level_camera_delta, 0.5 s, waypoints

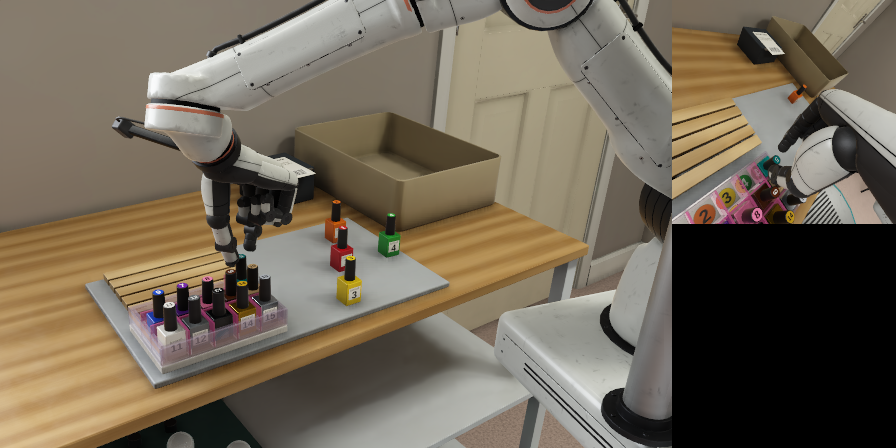R -122 477 922, -1 100 5, 46 -4 89, 11, tips 21 44 177, 22 91 178, 9 62 92, -14 60 82, -31 58 74. Camera 593, 2 43 90, 100 -4 0

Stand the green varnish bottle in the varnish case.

R585487571498491500511t500492500i500506500m500498512r500497511l501498509
